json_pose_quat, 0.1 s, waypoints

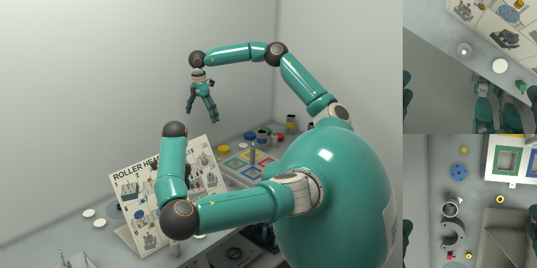R 551 -195 285, -3 -1 -100, -98 21 3, 126, tips 0 -75 146, 12 74 147, -12 74 147. L 375 268 222, 1 0 -100, 19 -98 0, 126, tips 0 75 145, 12 -74 147, -12 -74 147. Base. Camera -206 1105 979, 45 -77 -46, -87 -49 -4
{"right": {"position": [0.551, -0.195, 0.285], "rotation": [0.013, 0.629, -0.777, -0.006], "gripper": 0.126, "thumb": [0.000, -0.075, 0.146], "index": [0.012, 0.074, 0.147], "middle": [-0.012, 0.074, 0.147]}, "left": {"position": [0.375, 0.268, 0.222], "rotation": [0.000, -0.996, -0.094, -0.004], "gripper": 0.126, "thumb": [0.000, 0.075, 0.145], "index": [0.012, -0.074, 0.147], "middle": [-0.012, -0.074, 0.147]}, "base": [0.000, 0.000, 0.000]}

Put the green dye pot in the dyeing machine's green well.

{"right": {"position": [0.554, -0.192, 0.277], "rotation": [0.010, 0.629, -0.777, -0.013], "thumb": [0.000, -0.071, 0.146], "index": [0.012, 0.070, 0.147], "middle": [-0.012, 0.070, 0.147]}, "left": {"rotation": [-0.001, -0.996, -0.091, -0.005]}, "base": [0.000, -0.001, -0.001]}
